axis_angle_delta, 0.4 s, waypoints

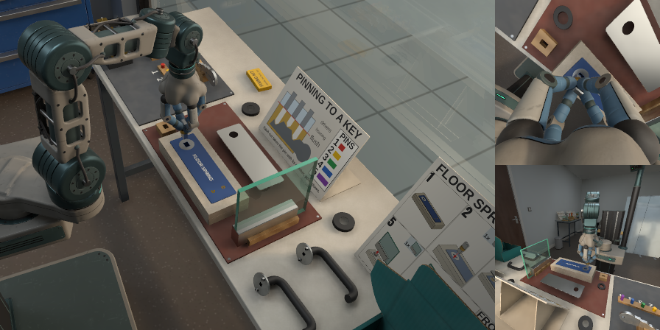R 481 11 115, 0 0 -100, 12 -99 0, 13, tips 0 -15 157, 11 0 157, 0 16 157, -11 0 157. Base. Camera 192 -873 984, 32 59 -74, 91 -41 7

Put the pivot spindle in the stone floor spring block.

position: 0.2 -1.0 -1.2; rotation: -0.95 -0.29 -0.14 0.2; gripper: 0.0; thumb: 0.0 1.7 -1.0; index: -2.6 0.0 -1.8; middle: 0.0 -2.8 -1.8; ring: 2.6 0.0 -1.8
base: 0.0 0.0 0.0
